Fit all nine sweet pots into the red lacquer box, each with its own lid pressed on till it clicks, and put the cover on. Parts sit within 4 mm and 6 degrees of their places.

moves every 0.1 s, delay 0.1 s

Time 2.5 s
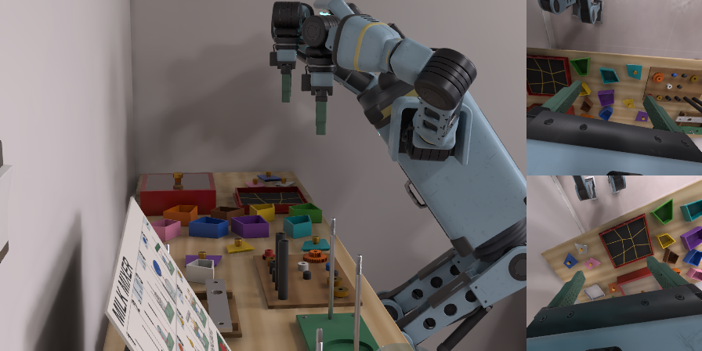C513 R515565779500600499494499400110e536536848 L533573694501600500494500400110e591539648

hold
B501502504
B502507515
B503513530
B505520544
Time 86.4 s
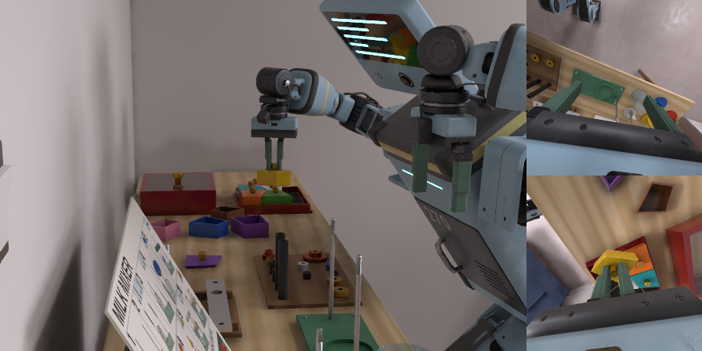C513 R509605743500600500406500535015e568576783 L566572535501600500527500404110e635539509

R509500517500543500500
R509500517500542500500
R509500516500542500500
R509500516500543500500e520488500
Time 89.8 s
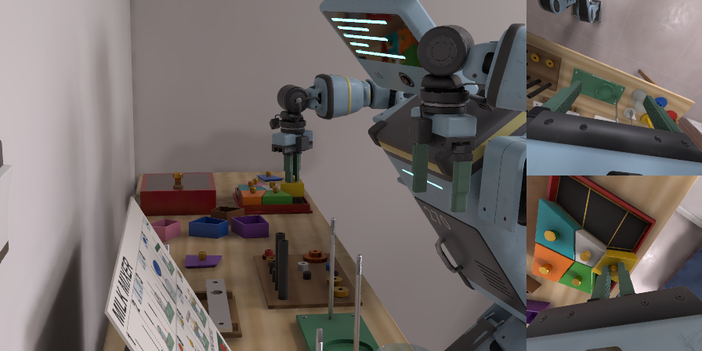C513 R520619767500600500570500571015e596564782 L566572535501600500527500404110e635539509

R500507499
R500505500
R500504500
R500503500
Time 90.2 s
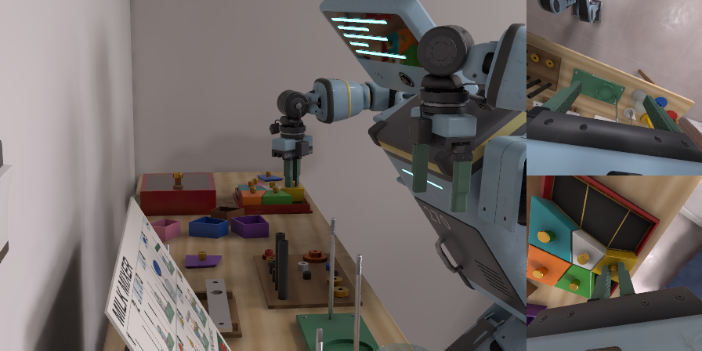C513 R520622767500600500570500571015e595564782 L566573535501600500527500404110e635539509

hold
hold
R500501500
R500500500500500500510
R500500500500500500507
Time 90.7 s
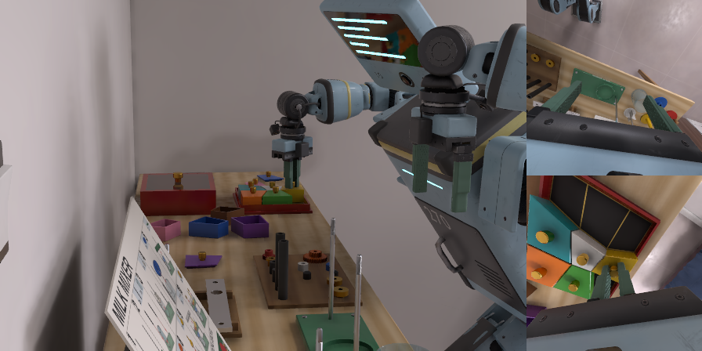C513 R520622767500600500570500571016e595564782 L566573535501600500527500404110e635539509

R500499500
R500497501
R500494501500500500509
R499487502
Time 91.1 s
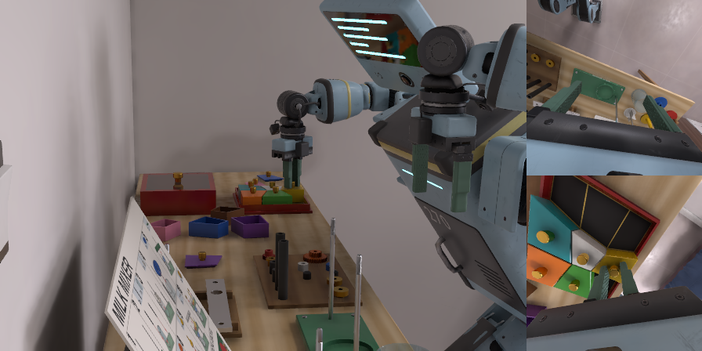C513 R520621767500600500570500571028e595563782 L566573535501600500527500404110e635539509

R497481506
R491484518
R484492531e486506503
R478498543e479509504
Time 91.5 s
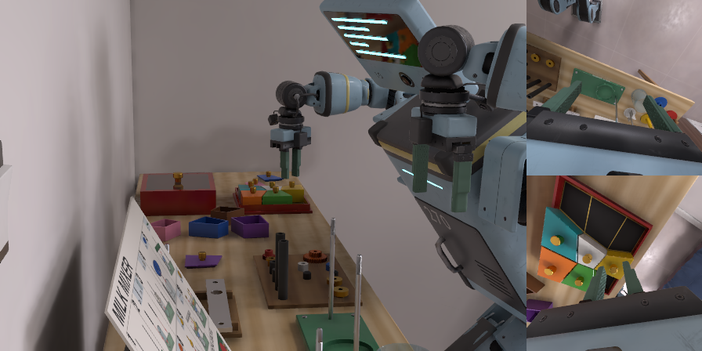C513 R517615773500600500570500571031e592564782 L566573535501600500527500404110e635539509

R474500551e473509504
R472501556e468509503
R471503557e462513502
R472507554e461517500
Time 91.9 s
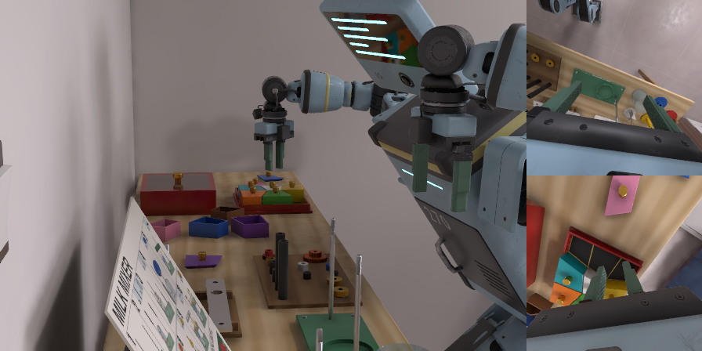C513 R506615794500600499570500571031e579569783 L566573535501600500527500404110e635539509

R475511548
R482513536
R489511522
R495506511
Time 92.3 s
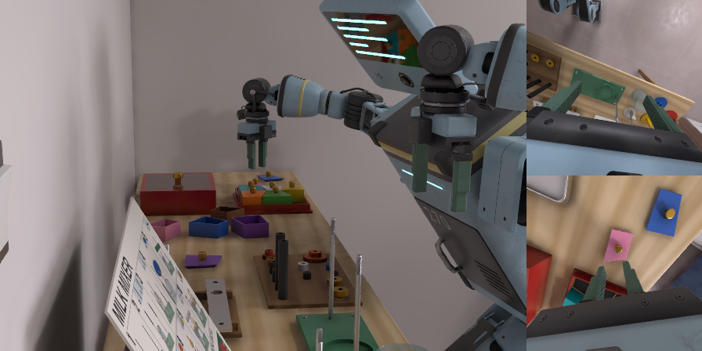C513 R496620813500600499570500571031e565575782 L565573535501600500527500404110e635539509

hold
R499500501
hold
hold
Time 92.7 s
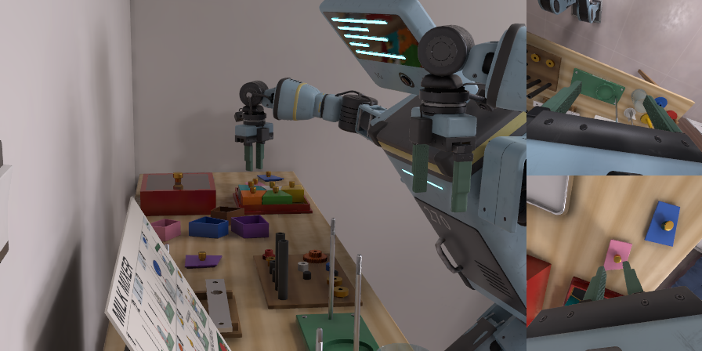C513 R495620814500600500570500571031e564576781 L566573535501600500527500404110e635539509

hold
hold
R501505501
R502511503
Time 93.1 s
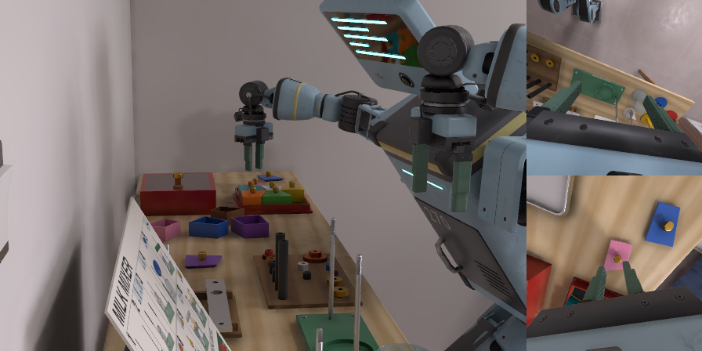C513 R495622814500600500570500571031e564575782 L566573535501600500527500404110e635539509

R502513504
R502513504
R501514502
R501514501
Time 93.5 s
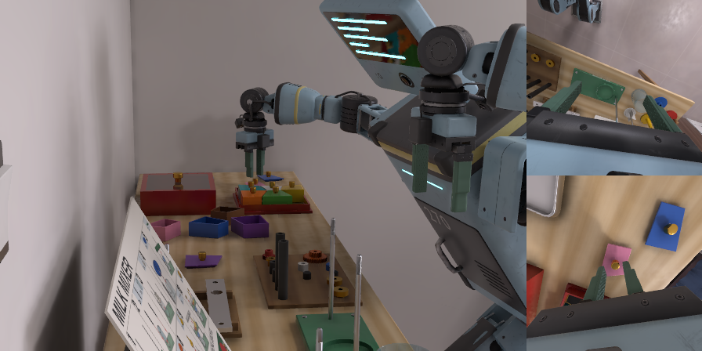C513 R496628815500600500570500571031e565575782 L566573535501600500527500404110e635539509

R500512500
R500509500
R500506500
R500504500
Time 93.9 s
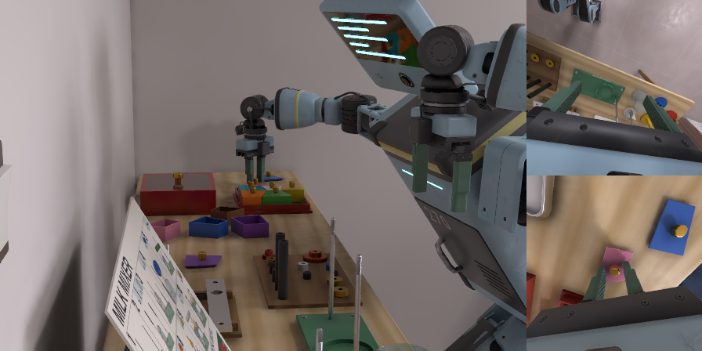C513 R496631815500600500570500571031e565575782 L566573535501600500527500404110e635539509

hold
hold
R500501500500500500470
hold
hold
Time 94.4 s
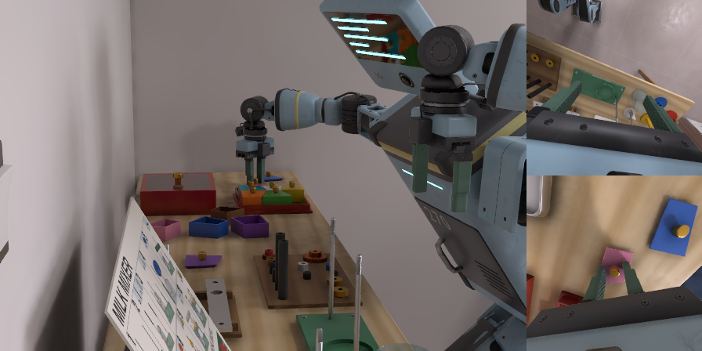C513 R496631815500600500570500571015e565575782 L566573535501600500527500404110e635539509

hold
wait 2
R499496499
R498490497
R494477487500503500500
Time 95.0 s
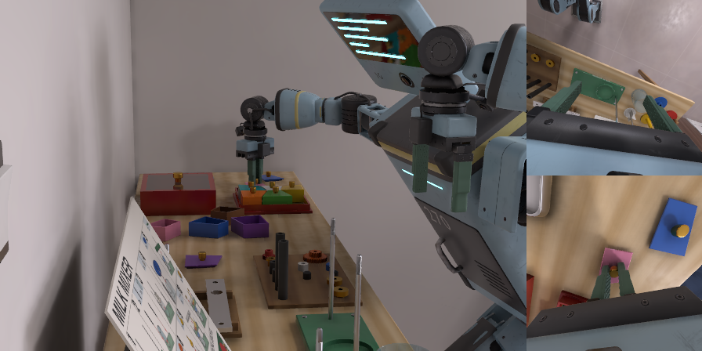C513 R495629815500600500570500571015e565575782 L566573535501600500527500404110e635539509

R488466474500505500500
R482461459500508500500
R476464447500511500500
R473476441500512500500
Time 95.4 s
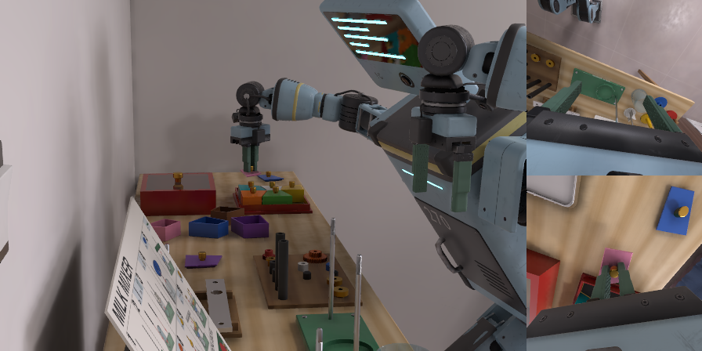C513 R489614798500600501578500563015e562576781 L566572535501600500527500404110e635539510

R472488439499512500500
R472496438499512500500
R471499438499513500500e467516488
R471501438500513500500e463513484
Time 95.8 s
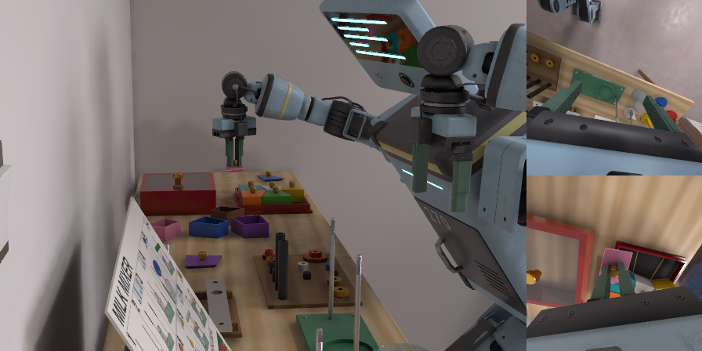C513 R477611771499600500588500547015e550582776 L566573535501600500527500404110e635539510

R472500438500512500500
R472500438500512500500
R472500438499513500500e460503474
R472500438499513500500e464491474
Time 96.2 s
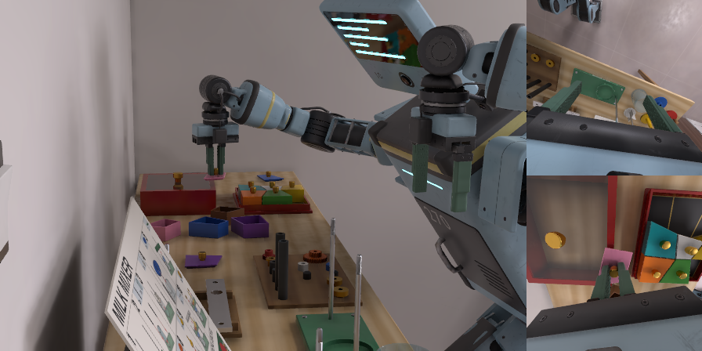C513 R466611744500600500595500530015e533586766 L566573535501600500527500404110e635539509

R472499438500512500500e465486471
R472500438500512500500e465486467
R472500439500512500500e466487463
R472500439500513501500e467487459
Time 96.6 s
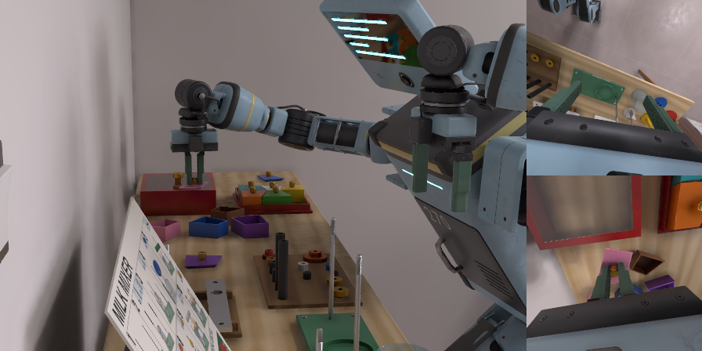C513 R456611720500600500599500515015e519580751 L566573535501600500527500404110e635539510

R472500439500513501500e470490455
R473500441499512500500e471493450
R475501445499510500500
R481502458500508501500
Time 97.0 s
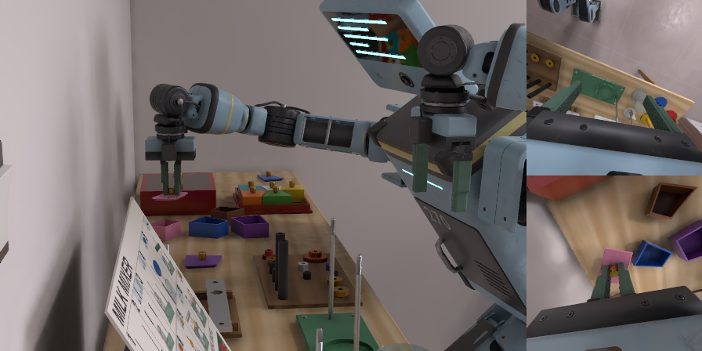C513 R445611694501600500600499496015e507577729 L566573535501600500527500404110e635539510

R488501473500506501500
R494501487
hold
hold
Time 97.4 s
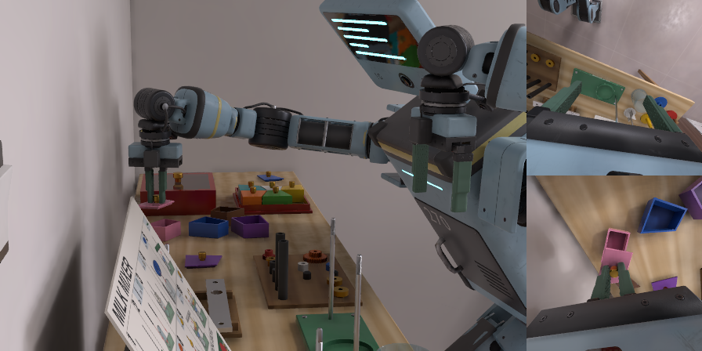C513 R441612683500600500599500489015e505576721 L566573535501600500527500404110e635539510

hold
hold
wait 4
R501505502
R503510505
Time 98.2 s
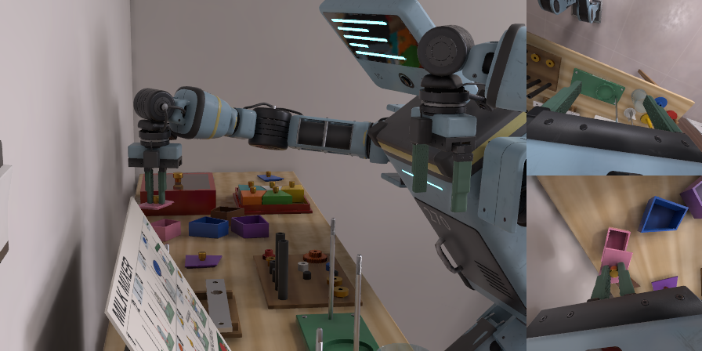C513 R441613684500600500599500489015e505577722 L566573535501600500527500404110e635539510

R506515510
R507516513
R507516511
R505513507
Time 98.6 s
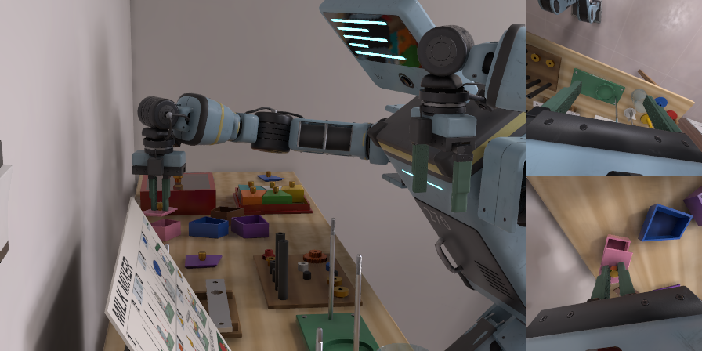C513 R443618688500600500599500489015e507581729 L566573535501600500527500404110e635539510

R502510503
R500508501
R500507500
R500507500
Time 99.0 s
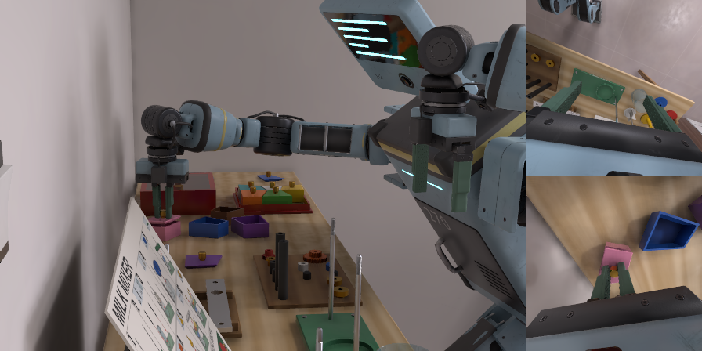C513 R444623689500600500599500489015e507583730 L566573535501600500527500404110e635539510

R500507500
R500507500
R500510500
R500513500
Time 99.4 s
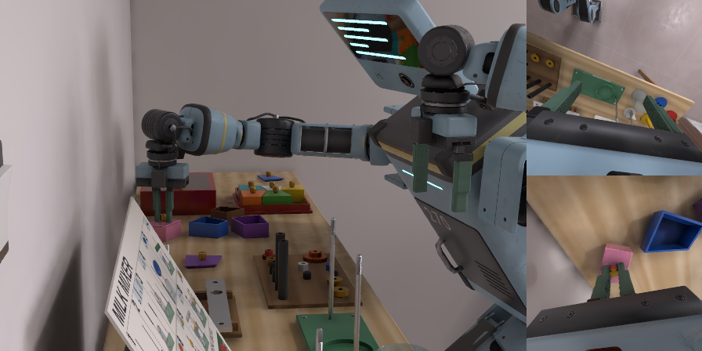C513 R444624689499600500599501489015e507583731 L566572535500600500527500404110e635539510

R500515500
R500517500
hold
hold
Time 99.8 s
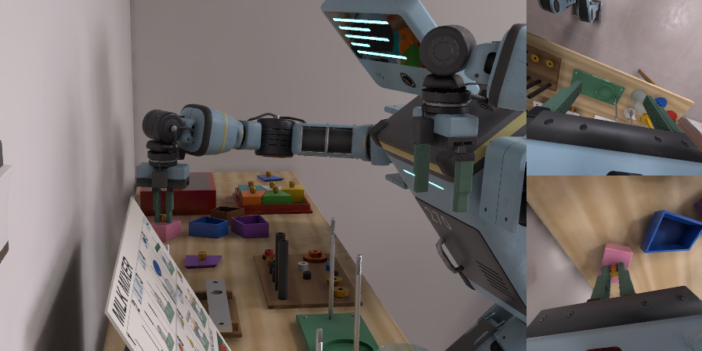C513 R444624689499600499599501489015e508584731 L566573535500600500527500404110e635539510

R500510500
R501503500
R501497500
R501488500
R501473500
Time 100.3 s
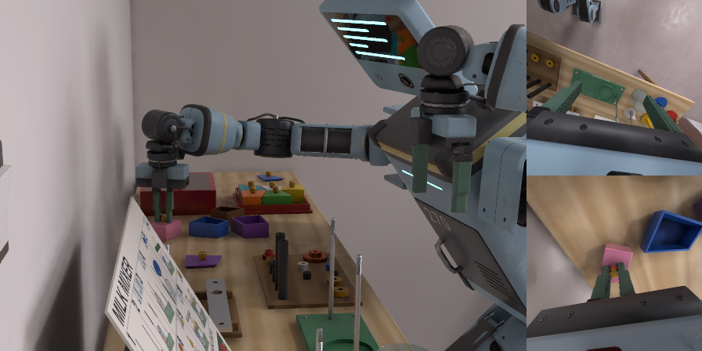C513 R444623689500600500599500489015e507583730 L565573535501600500527500404110e635539510

R503462503500499500500
R510460512501497500500e507477511
R520464524501496500500e514472526
R532476537500493500500e524480543
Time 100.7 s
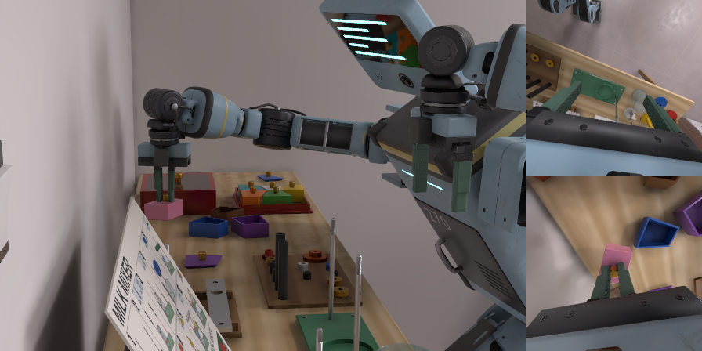C513 R447608692499600500600501492015e510573735 L565572535501600500527500404110e635539509

R541489547499491499500
R545497552499490499500
R545499553500490499500
R546500553501489499500
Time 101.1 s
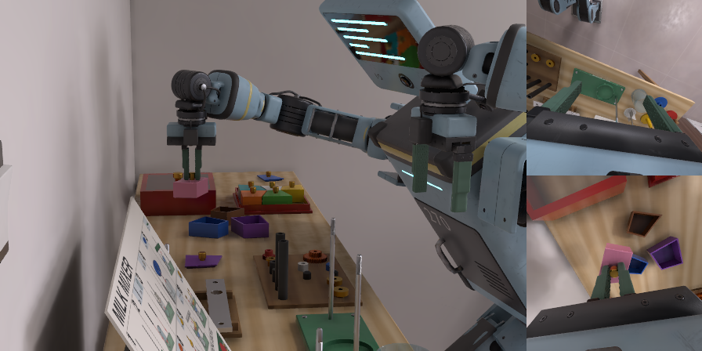C513 R466604716500600500600500507015e525574758 L566572535501600500527500404110e635539510

R546500553500489499500
R546500554500490500500
R547500554500490500500
R546500553500489499500
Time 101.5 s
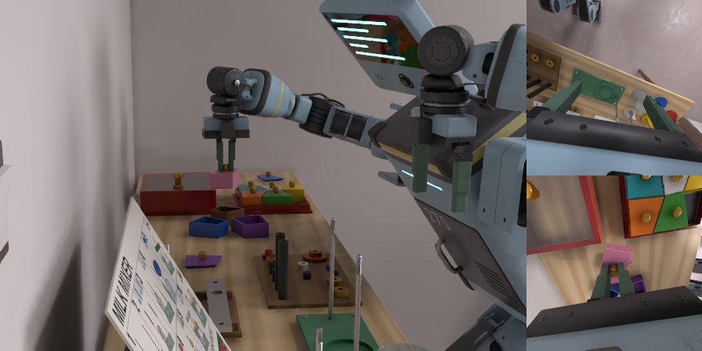C513 R485604740499600500597501523015e547578775 L566572535501600500527500404110e635539510

R546500553500489499500
R546500554500490500500
R545500553500490500500
R544501551500490500500e555497506
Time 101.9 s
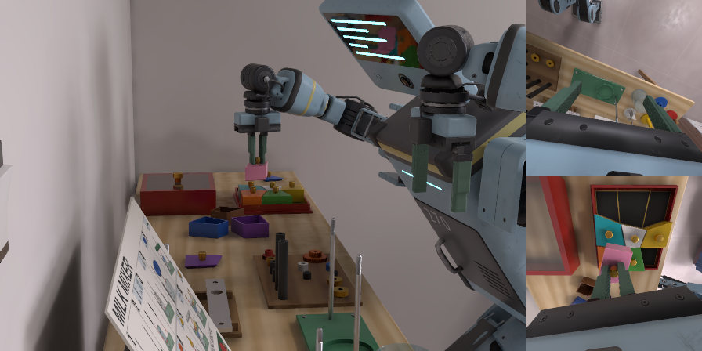C513 R504604763499600499593501538015e572580783 L566572535501600500527500404110e635539510

R542503548501490499500e555486502
R534504539501492500500e546480498
R523505527500494500500e533481496
R512504514e517487497
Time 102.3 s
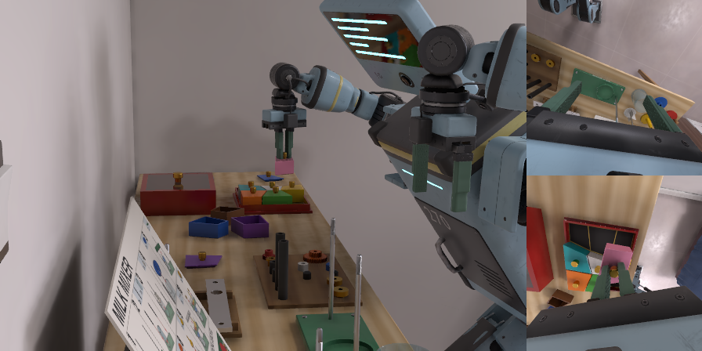C513 R519606781500600500587500549015e592574784 L566573535501600500527500404110e635539510

R504502505e507493499
Re501498500
hold
hold
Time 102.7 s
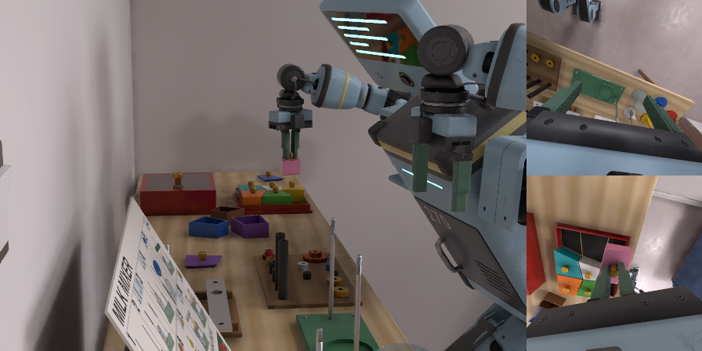C513 R520606782500600500587500549015e593572784 L566573535501600500527500404110e635539509

hold
hold
R500504500e503496499
R501510500e506492498
R501512499e506492498
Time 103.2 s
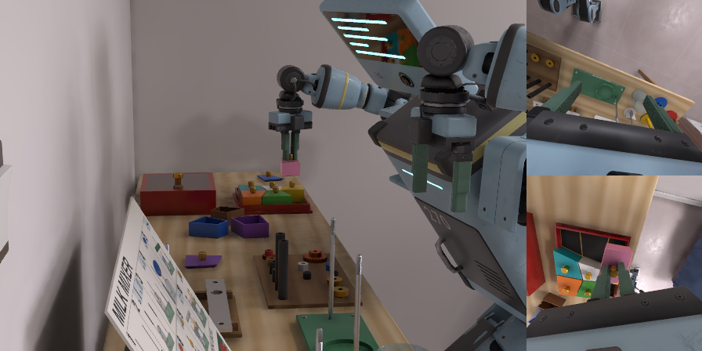C513 R520608782500600500587500549015e594570783 L566573535501600500527500404110e635539509

R501511499
R501510499
R500509500
R500508500
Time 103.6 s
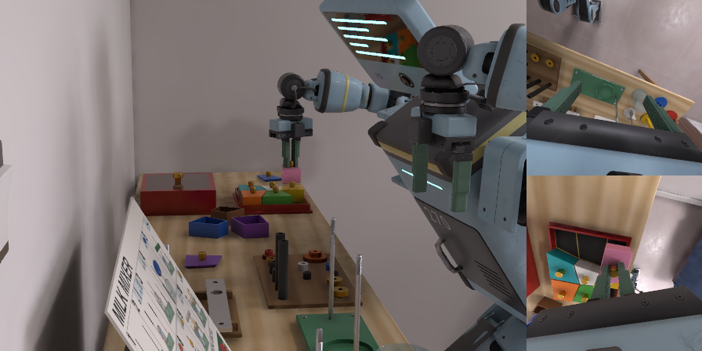C513 R520613782500600500587500549015e596569783 L566572535501600500527500404110e635539509

R500508500
R500509500
R500509500
R500509500
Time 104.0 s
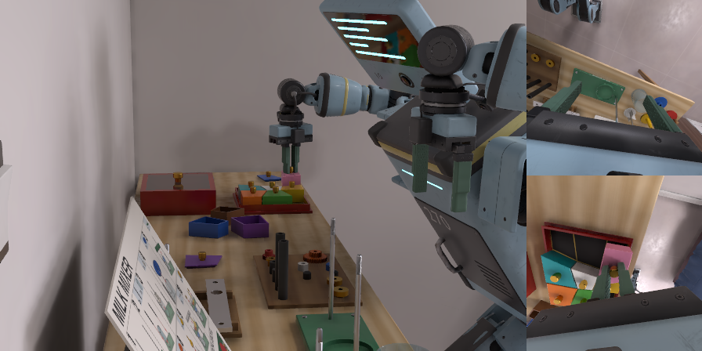C513 R520617782500600500587500549015e596569783 L566573535501600500527500404110e635539509

R500509500
R500509500
R500508500
R500507500
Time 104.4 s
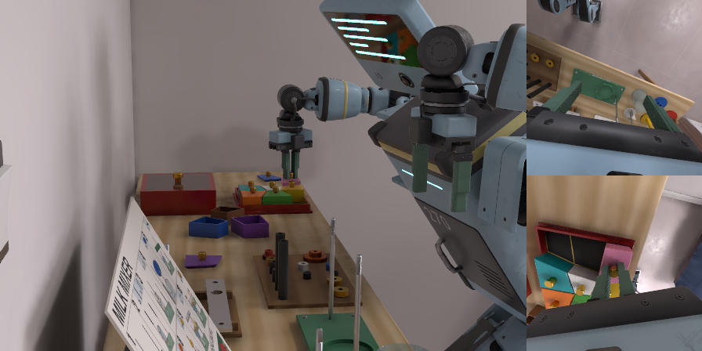C513 R520621782500600500587500549015e596569783 L566573535501600500527500404110e635539509

R500506500
R500504500
R500503500
hold
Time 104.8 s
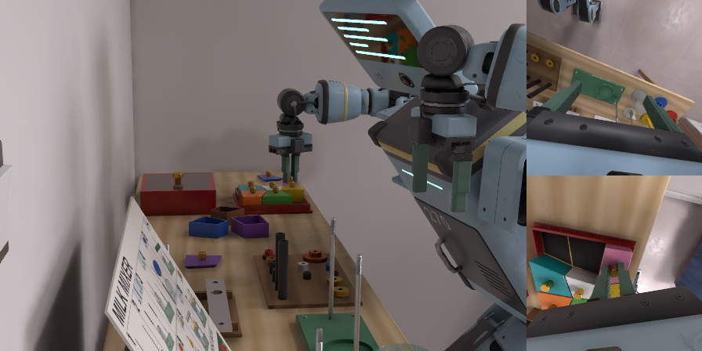C513 R520622782500600500587500549015e596569783 L566573535501600500527500404110e635539509

hold
R500500500
R500499500500500500510
R500499500500500500506
hold
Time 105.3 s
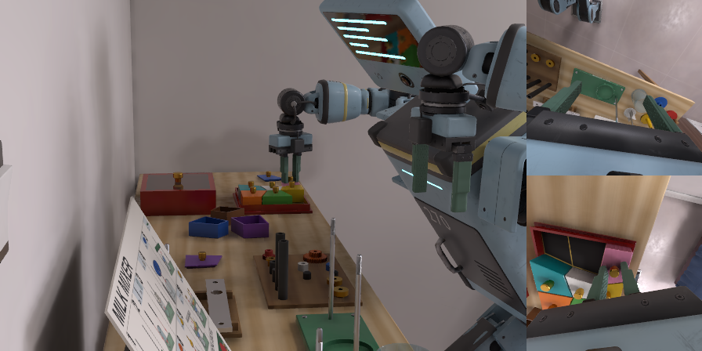C513 R520622782500600500587500549024e596569783 L566573535501600500527500404110e635539509

R500497500
R500493500500500500509
R500485498
R498480494500498500500e496502501
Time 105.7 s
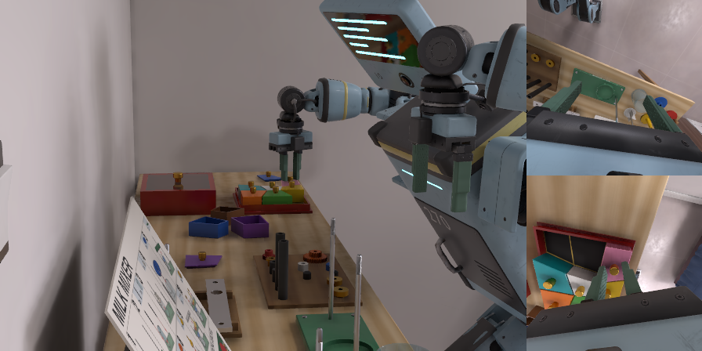C513 R520619781500600500587500549030e596569783 L566573535501600500527500404110e635539509

R493484482500495500500e490504502
R486493468500492500500e483504503
R480498453500489500500e474506504
R477499442500486500500
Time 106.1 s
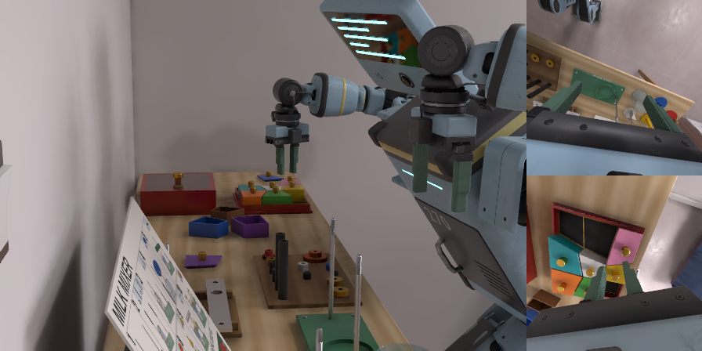C513 R514614765499600500579500561030e589571784 L566572535501600500527500404110e635539510

R476500437500485500500
R475501437500485500500
R474501437500485500500
R474500437500485500500
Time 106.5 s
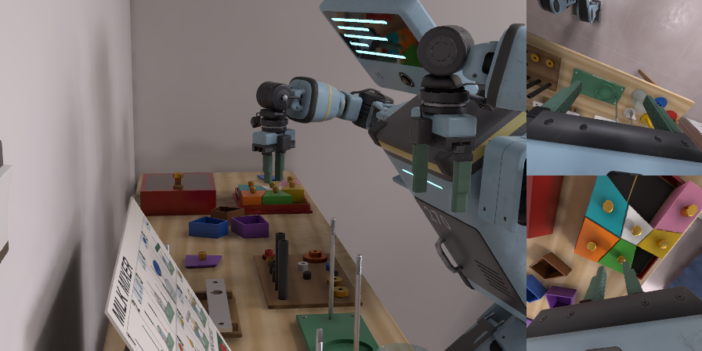C513 R505614741500600501566500575030e567575782 L566573535501600500527500404110e635539509

R475500437499485500500
R475500437499484500500
R475500437500484500500e435516467
R475500436500485500500e439512462
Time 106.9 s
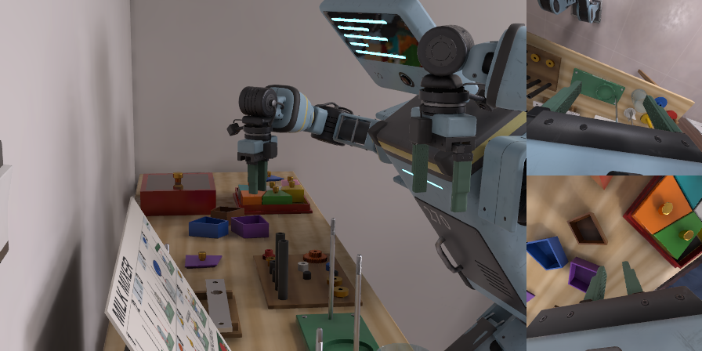C513 R495614713500600500546500589030e539584770 L566572535501600500527500404110e635538509

R474500436500485500500e444501457
R474500436500485500500e451492456
R474499437499485501500e458484455
R475501437499484500500e462481451
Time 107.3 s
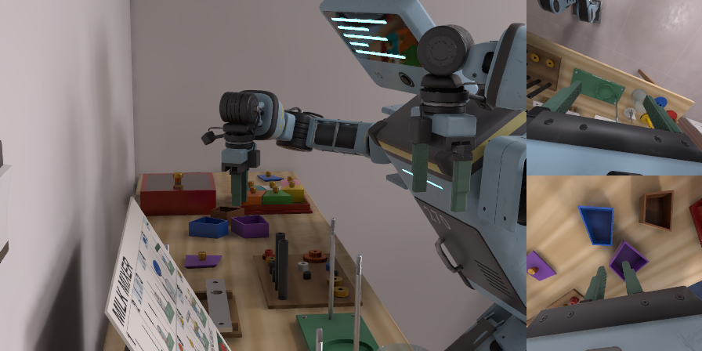C513 R484614682500600500523500597030e518582750 L566573535501600500527500404110e635539510

R475500437500484500500e466484447
R474501437500485501500
R475506438499485501500
R477511443499486500500
